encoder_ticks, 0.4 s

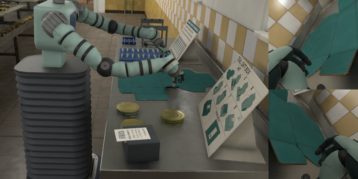R joints 51 25 -5 54 86 -78 -30, 651 -208 45, 14 18 -97, 62 75 23, 30, tips 14 10 91, 13 69 92, 5 36 62. L joints 54 44 -45 68 99 -49 -17, 633 187 45, 16 -16 -97, -68 70 -22, 30, tips 14 -10 91, 13 -69 91, 5 -36 63. Torso joints 297. Base. Camera 380 -1629 610, 3 92 -39, 100 -2 3
2625,2332,1995,2658,3029,1164,1704,30,14,10,91,13,69,92,5,36,62,2662,2548,1540,2818,3176,1492,1852,30,14,-10,91,13,-69,91,5,-36,63,297,0,0,2048

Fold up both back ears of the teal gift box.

2606,2298,2024,2598,3042,1238,1579,30,14,10,91,13,68,91,5,37,62,2614,2496,1578,2771,3183,1565,1730,30,13,-10,91,13,-69,91,5,-37,62,297,0,0,2048
